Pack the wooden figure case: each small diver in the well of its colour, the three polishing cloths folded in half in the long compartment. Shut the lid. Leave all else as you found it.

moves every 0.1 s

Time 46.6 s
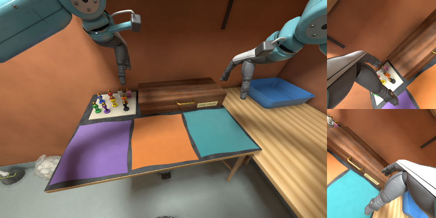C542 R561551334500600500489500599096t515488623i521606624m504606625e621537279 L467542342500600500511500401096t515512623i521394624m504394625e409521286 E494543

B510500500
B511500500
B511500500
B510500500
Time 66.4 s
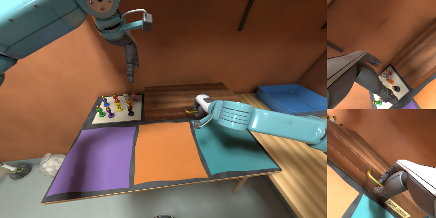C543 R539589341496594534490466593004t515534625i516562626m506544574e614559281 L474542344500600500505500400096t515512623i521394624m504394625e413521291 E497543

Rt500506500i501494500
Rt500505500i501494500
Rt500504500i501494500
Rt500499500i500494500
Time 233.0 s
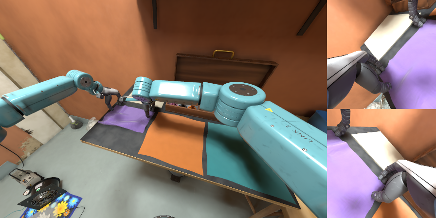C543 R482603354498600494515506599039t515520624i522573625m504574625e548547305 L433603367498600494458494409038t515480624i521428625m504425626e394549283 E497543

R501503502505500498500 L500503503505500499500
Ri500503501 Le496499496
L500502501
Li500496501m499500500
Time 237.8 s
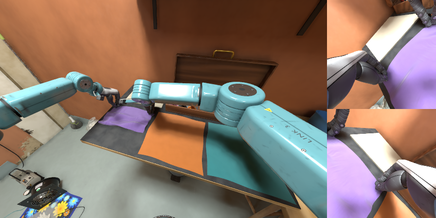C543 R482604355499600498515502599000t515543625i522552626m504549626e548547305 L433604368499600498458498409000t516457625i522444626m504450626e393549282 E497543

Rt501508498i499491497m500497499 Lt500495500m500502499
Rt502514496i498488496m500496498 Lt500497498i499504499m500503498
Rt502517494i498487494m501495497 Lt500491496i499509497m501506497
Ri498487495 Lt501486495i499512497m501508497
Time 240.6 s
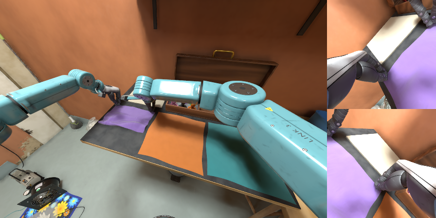C543 R484602358499600497515503599000t514545625i523549625m504548625e547546305 L434602371499600497458497409000t515455625i521448626m504453625e396549285 E497543

Rt501500500i498501500m500502500
Rt501499499 Lt500501500i500501500m500496500
hold
Rt501499499i500502500m500502500 Lt500502500i500501500m500496500
R500500499t501490501i501512502m500510501 Lt500512501i500491501m499491501
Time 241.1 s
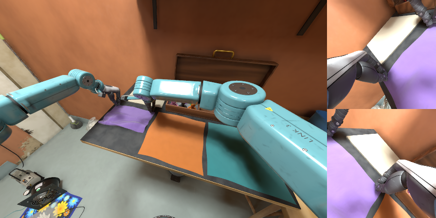C543 R484602358499600497515503599000t513541625i521549625m504550625e547546305 L434602371499600498458497409000t515457625i521447626m504450625e396549285 E497543

Rt501475501i502529503m499526502 Lt500522501i501477501m499474502
Rt502471500i502536500m500529500 Lt500531499i500468499m500471500
Rt501474498i499529498m500521499 Lt500527499m500473499
Rt501485498m500515498 Lt500517498i499485497
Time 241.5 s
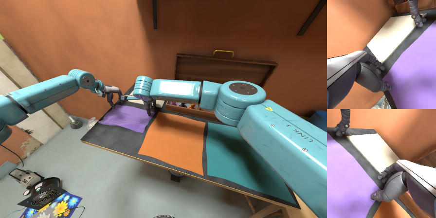C543 R483602358499600497515503599050t515514625i522580628m504578626e547546305 L434602371499600498458497409050t515485626i521419627m504421626e396549285 E497543

Rt500493499i499507498 Lm500492499
hold
Li500499500
hold
L500500499
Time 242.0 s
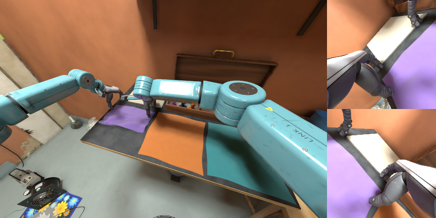C543 R484602358499600497515503599065t515507624i521586626m504586625e547546305 L434602371499600498458497409064t515493624i521414625m504413625e396549285 E497543

R499500499
R499500498 L499500498
R499499498 L499500498
R500499498 L499500498
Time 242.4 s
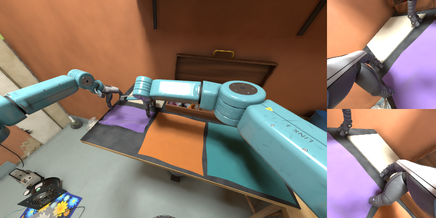C543 R483602357499600497515503599065t515507624i521586626m504586625e547546305 L433602370499600498458497409064t515493624i521414625m504413625e395549284 E497543

R499500498 L500499498
R499500498e502504499 L500499498
R499500498 L499499498
R500500498 L499500498
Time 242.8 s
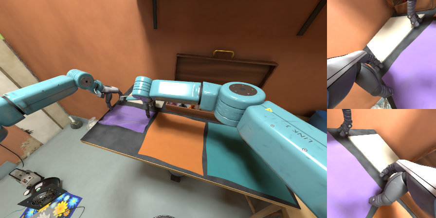C543 R483602356499600498515503599065t515507624i521586626m504586625e548547305 L433602370499600498458497409064t515493624i521414625m504413625e394549283 E497543

R499500497 L500500498
L500500497
R499500498501500500500
R499500498 L499500498501500499500
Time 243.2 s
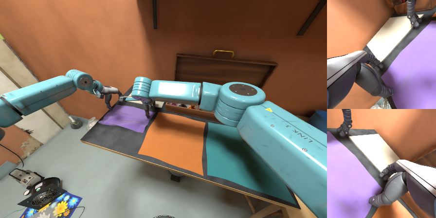C543 R483602355499600498515502599065t515507624i521586626m504586625e548547305 L433602369499600498458497409064t515493624i521414625m504413625e393549283 E497543

R500499498 L499500498
R500499498 L499500498
R499500498 L500499498
R499500498 L500499498
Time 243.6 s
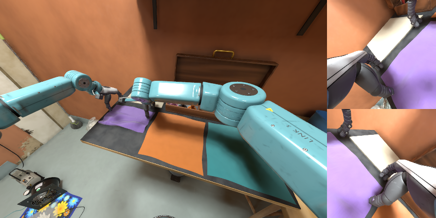C543 R482602355499600498515502599065t515507624i521586626m504586625e548547305 L433602368500600498458499409064t515493624i521414625m504413625e392549282 E497543

L499499498
hold
hold
hold
R500502497 L500503499
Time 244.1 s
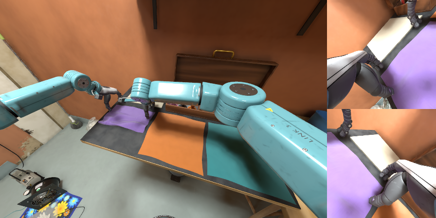C543 R482602354499600498515502599065t515507624i521586626m504586625e548547305 L433602367500600498458499409064t515493624i521414625m504413625e392549281 E497543

R500505495 L500505497
R499506495 L499506497
R499506496 L499505499
R499505497 L499505500
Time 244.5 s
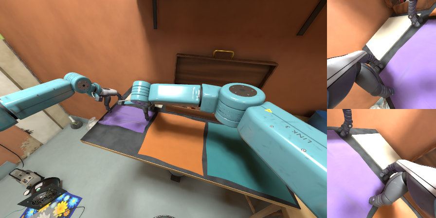C543 R482604352499600498515502599065t515507624i521586626m504586625e548548305 L432604366500600498458499409064t515493624i521414625m504413625e391550281 E497543

R500503499 L500503500
L500503500
hold
Ri500499500
Rm501499501
hold
Rt500502500 Lt500497500i500501500m500500501
Rt500507500i500497500m500498500 Lt500493500i500504500m500502500
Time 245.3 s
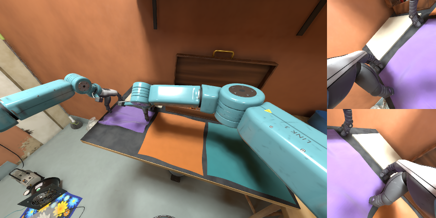C543 R482604352499600499515501599065t515507624i521586625m504587625e548548305 L432604367500600499458499409064t515493624i521414625m504414625e391550281 E497543

Rt501512500i500494500m500497500 Lt501488500i500508500m500504500
Rt501515499i500492500m500495500 Lt500501500i500501500m500502500
Rt501511499m500494499 Lt500500501i500501500m500501500
R500503500t500496500i500501500m500496500 Lt500504500m500502500
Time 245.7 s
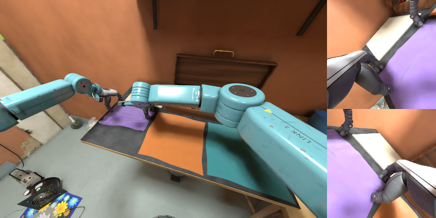C543 R482604352499600499515501599047t516519624i521579626m504583625e548548305 L432604367500600499458499409055t515487624i521417625m504416625e391550281 E497543

Rt499494500i500501500m500497500 Lt500501500m500500501
Rt500501500i500497499m500500501 Lt500496499i500503500m500501500
Rt500505500i500496500 Lt500491499i500506500m500503500
Rt500505500 Lt501486498i500509499m500505499
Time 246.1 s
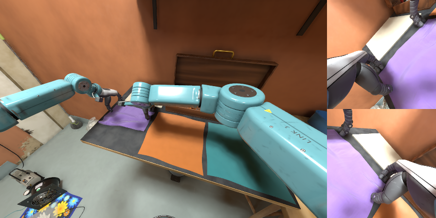C543 R482604352499600499515501599047t515517624i521577625m504581625e548548305 L432604367500600499458499409051t515484624i521419625m504416625e391550281 E497543

Rt500506500i500497500m500499500 Lt501491499
Rt500504500 Lt500492499i500508499m500506500
Rt500502500 Lt499509501i500498501m500501501
hold
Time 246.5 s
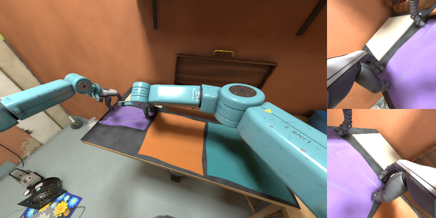C543 R482604352499600499515501599043t515520624i521575625m504582625e548548305 L432604367500600499458499409036t516475623i521425625m504422625e391550281 E497543

Li501495501
Ri500501500 Li501495501
Rt499500500 Li501495500
L500503500i500494500
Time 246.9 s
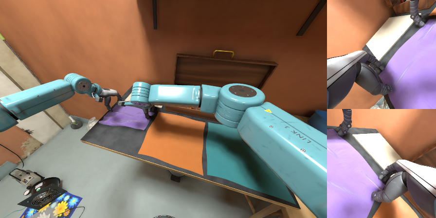C543 R482604352499600499515502599043t515520624i521575625m504581625e548548305 L432604367500600499458499409047t515485624i521423625m504421625e391550281 E497543

hold
hold
L500500499
Rt500499500 L500497499500500500500t500503500i500494500m500497500
L499496498501500500500t500509500i500491500m501490500
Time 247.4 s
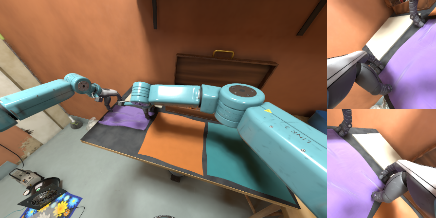C543 R482604352499600498515502599044t515520624i521575625m504581625e548548305 L432604366500600499458499409051t515485624i521418625m504421625e391550280 E497543

L499496498502500500500i500494500m500491500
L499499498502500500500i500498500m500494500
Lm500499500
hold
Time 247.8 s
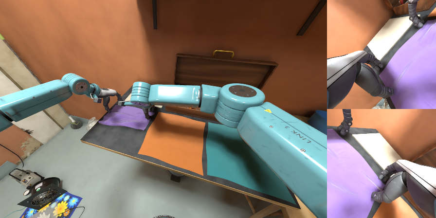C543 R482604352499600499515502599044t515519624i521575625m504581625e548548305 L432603365500600501458501409066t515493624i521412625m504412625e389550279 E497543

L500502500500499499500
L500504500
L500505500500500500500
L500504500
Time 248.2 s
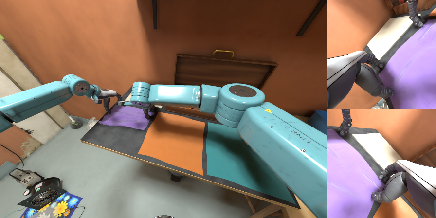C543 R482604352499600499515502599044t515519624i521575625m504581625e548548305 L432604365501600502459502409066t515494624i521413625m504413625e389550279 E497543

L500503500
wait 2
Lt501497500i500501500m500501500
Lt501492500i500504500m500502500
Lt500498500i500501500m499500500
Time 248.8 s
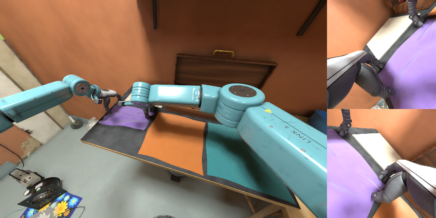C543 R482604352499600499515502599044t515520624i521575625m504581625e548548305 L432604365500600501459501409064t515493624i521415625m504414625e389550279 E497543

Lt500494500i500503500m500502500
L500503501t500497500m500502500
Lt500494501i500503500m500501500
Lt501489500i500505500m500503500
Lt500496500i500501500m500501500
Lt500492500i500503500m500502500
Lt500498500i500501500
Lt500493500i500504500m500502500
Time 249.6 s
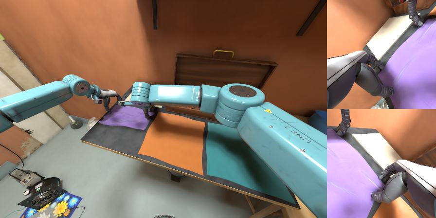C543 R482604352499600499515501599044t515520624i521575625m504581625e548548305 L432604365500600501459501409059t515492624i521420625m504417625e389550279 E497543

Lt501487499i500507499m500504499
Lt501484499i500509499m500505499
Lt501484499
Lt501486499i500506500m500504500
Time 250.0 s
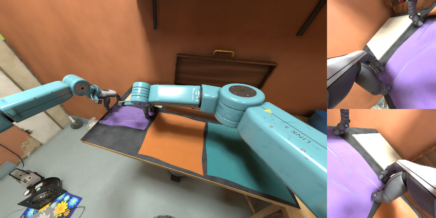C543 R482604352499600499515501599044t515520624i521575625m504581625e548548305 L432604365500600501459501409043t515484624i521429625m504422624e389550279 E497543

Lt500491499i500503500m500504500
Lt500501501i500493501m500500501
Lt500504501
hold
